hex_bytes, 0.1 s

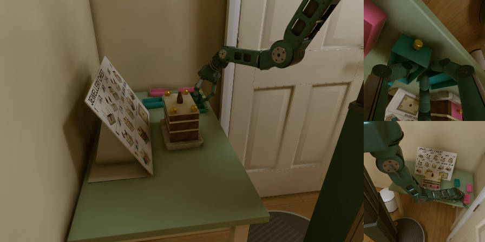R 73 495 1097, -39 91 -15, 36 0 -93, 24, tips 0 -20 152, 17 10 152, -17 10 152. Base. Camera 1331, 0 49 87, 100 1 0

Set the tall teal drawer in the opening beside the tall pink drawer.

800800800800800800E6180080D8007F17F980080D7FA800800800800
